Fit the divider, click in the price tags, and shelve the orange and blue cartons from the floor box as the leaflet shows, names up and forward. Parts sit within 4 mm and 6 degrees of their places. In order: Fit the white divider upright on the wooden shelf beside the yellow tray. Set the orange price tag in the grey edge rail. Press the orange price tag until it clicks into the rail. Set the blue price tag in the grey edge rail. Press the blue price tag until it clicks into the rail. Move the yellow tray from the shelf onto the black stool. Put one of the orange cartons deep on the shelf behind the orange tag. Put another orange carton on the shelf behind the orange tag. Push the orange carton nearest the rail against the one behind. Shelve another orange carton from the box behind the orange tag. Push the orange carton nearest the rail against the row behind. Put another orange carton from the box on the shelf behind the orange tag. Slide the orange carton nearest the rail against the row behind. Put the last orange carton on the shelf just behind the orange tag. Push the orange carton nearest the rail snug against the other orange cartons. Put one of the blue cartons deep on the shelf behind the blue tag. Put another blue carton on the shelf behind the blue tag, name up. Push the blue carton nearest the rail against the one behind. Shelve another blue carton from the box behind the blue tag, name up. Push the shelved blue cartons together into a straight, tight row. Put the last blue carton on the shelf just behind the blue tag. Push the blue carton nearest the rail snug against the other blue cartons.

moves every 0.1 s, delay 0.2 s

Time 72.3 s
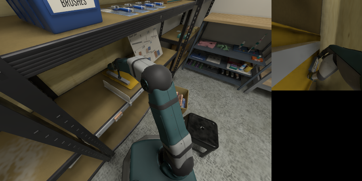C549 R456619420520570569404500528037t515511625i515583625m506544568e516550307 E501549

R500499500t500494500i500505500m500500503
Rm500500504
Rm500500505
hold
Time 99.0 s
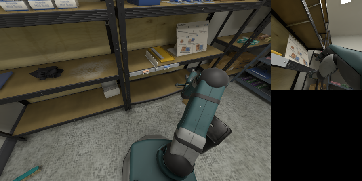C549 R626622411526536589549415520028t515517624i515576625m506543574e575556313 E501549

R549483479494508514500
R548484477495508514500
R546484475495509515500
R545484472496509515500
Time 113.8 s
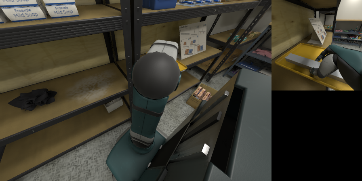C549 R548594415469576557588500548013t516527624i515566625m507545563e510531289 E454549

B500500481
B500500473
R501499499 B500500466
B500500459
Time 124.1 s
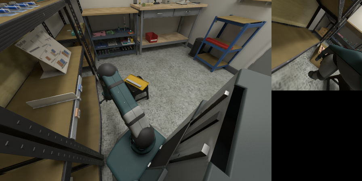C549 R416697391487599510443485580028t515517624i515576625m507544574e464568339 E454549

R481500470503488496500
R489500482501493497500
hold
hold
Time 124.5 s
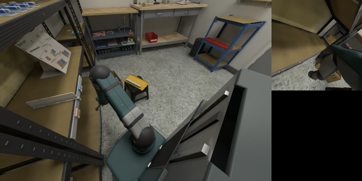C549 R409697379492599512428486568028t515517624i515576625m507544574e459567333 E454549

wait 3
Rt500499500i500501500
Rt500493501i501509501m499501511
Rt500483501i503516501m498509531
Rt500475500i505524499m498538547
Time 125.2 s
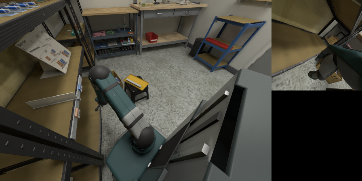C549 R409697379492599511428486569030t515516624i515579626m506543577e459567333 E454549

Rt501478498i505521497m498559538
Rt500486498i503513498m499553519
Rm500526503
Rm500511499
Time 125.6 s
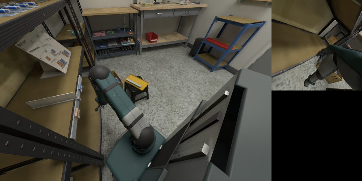C549 R409697379492599511429486569095t515490624i521605624m504596626e459567333 E454549

hold
R499499499 B500500498
B500500493
B500500486
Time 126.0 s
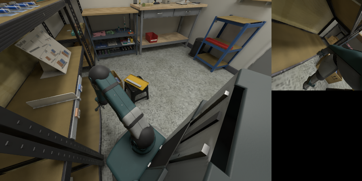C549 R409697379492599511428486569096t515488623i521606624m504606625e459567333 E454549

B500500479
B500500473
R500500501 B500500466
B500500459
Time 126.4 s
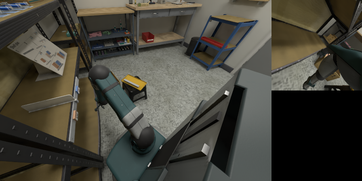C549 R409697379492599511428486569096t515488623i521606624m504606625e459567333 E454549

R501500500 B500500453
R501500500 B500500448
B500500443
B500500437
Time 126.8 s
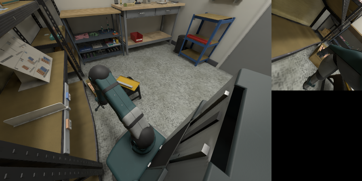C549 R409697379492599511429486569096t515488623i521606624m504606625e458567332 E454549

B500500432
B500500429
B500500425
B500500422
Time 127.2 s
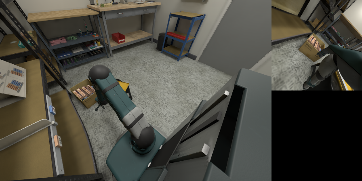C549 R409697379492599511429486569096t515488623i521606624m504606625e459567333 E454549

R501500501 B500500419
B500500417
B500500415
B500500414
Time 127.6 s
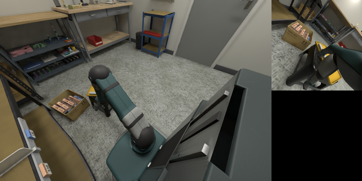C549 R409697379492599511429486569096t515488623i521606624m504606625e459567333 E454549

B500500415
R500500500 B500500414
B500500416
B500500417
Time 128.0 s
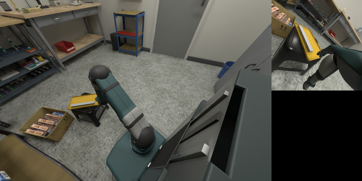C549 R409697379492599511429486569096t515488623i521606624m504606625e459567333 E454549

B500500419
B500500421
B500500424
R500500500 B500500429
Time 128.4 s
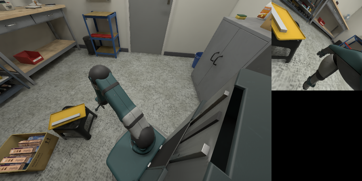C549 R409697379492599511429486569096t515488623i521606624m504606625e459567333 E454549

B500500433
B500500437
B500500442
R500500500 B500500448
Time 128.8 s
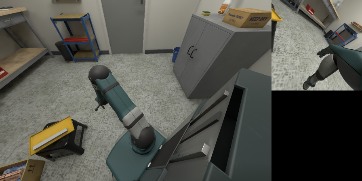C549 R409697379492599511429486569096t515488623i521606624m504606625e458567332 E454549

B500500454
B500500460
R500500500 B500500466
B500500473
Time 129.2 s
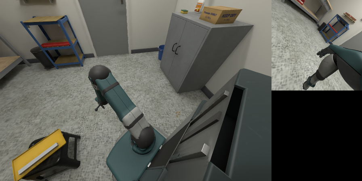C549 R409697379492599511429486569096t515488623i521606624m504606625e459567333 E454549

B500500480
R500500499 B500500487
R499500499 B500500493
B502500498
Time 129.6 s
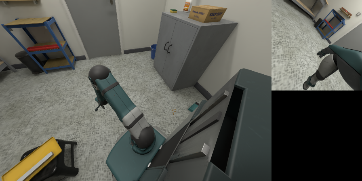C549 R409697379492599511429486569096t515488623i521606624m504606625e459567333 E454549

B506500501
B512500503
B518500503
B523500504
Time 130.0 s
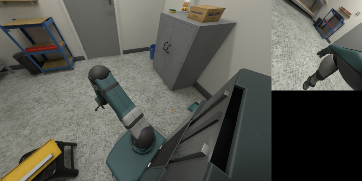C549 R408697379492599511428486568096t515488623i521606624m504606625e459567333 E454549

B528500505
B534500506
R500500500 B539500506
B544500507
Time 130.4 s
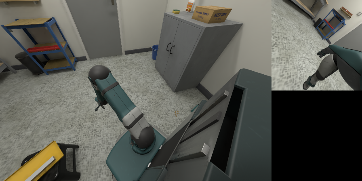C549 R408697379492599511428486568096t515488623i521606624m504606625e459567333 E454549

B548500508
B553500508
B557501509
B560501509
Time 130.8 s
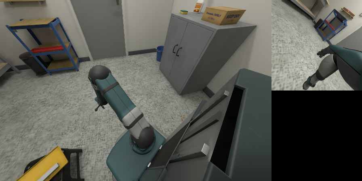C549 R408697379492599511428486568096t515488623i521606624m504606625e459567333 E454549

B563501509
B566500508
B569501509
B571501511
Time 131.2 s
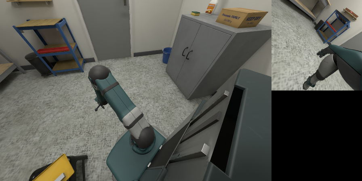C549 R409697379492599511428486568096t515488623i521606624m504606625e459567333 E454549

B573501511
B574501510
B574501510
B575501510
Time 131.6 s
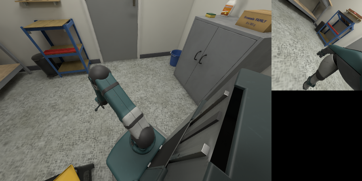C549 R409697379492599511428486569096t515488623i521606624m504606625e459567333 E454549

B575501510
B574501511
B573501510
B572501510
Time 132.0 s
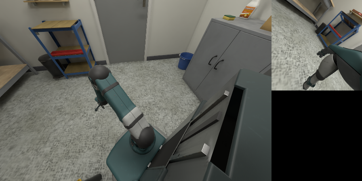C549 R409697379492599511428486569096t515488623i521606624m504606625e459567333 E454549

B571500510
B568500509
B565501510
B562501511
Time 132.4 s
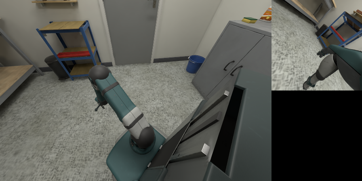C549 R409697379492599511428486569096t515488623i521606624m504606625e459567333 E454549

B560500508
B556500506
B551500508
B546500508
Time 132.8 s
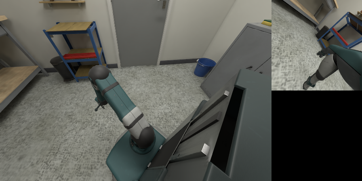C549 R409697379492599511428486569096t515488623i521606624m504606625e459567333 E454549

B542500507
B538500507
B533500506
B527500504
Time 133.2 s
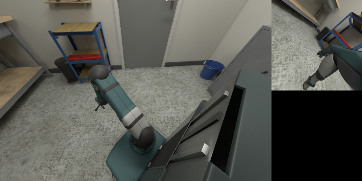C549 R409697379492599511428486569096t515488623i521606624m504606625e459567333 E454549

B521500503
B516500503
B511500502
hold
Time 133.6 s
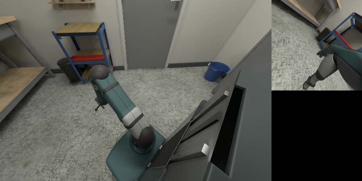C549 R409697379492599511428486569096t515488623i521606624m504606625e459567333 E454549

hold
hold
hold
R500500500500500500500
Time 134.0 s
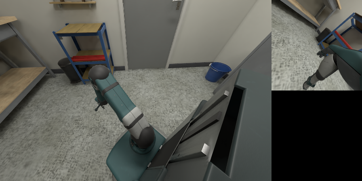C549 R409697379492599511428486569096t515488623i521606624m504606625e459567333 E454549

B502500502
B505500507
B509500513
B513500518
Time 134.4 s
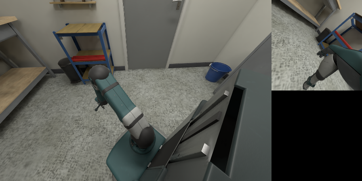C549 R409697379492599511428486569096t515488623i521606624m504606625e459567333 E454549

B518500523
B522501529
R499500500 B526501535
B530501539
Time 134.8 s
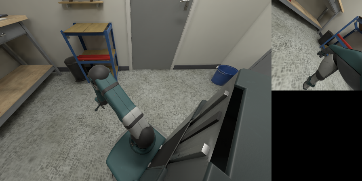C549 R409697379492599511428486569096t515488623i521606624m504606625e459567333 E454549

B534501542
R500500499 B537502549
B540502554
B544502557
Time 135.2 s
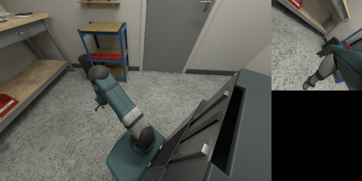C549 R408697378492599511428486568096t515488623i521606624m504606625e462567333 E454549

B547503560
B550503565
B552503568
B555504571
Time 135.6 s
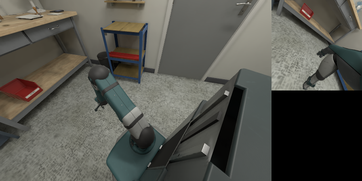C549 R408697379492599511428486568096t515488623i521606624m504606625e459567333 E454549

B557504575
B559504576
B561505579
R499500499 B563505582
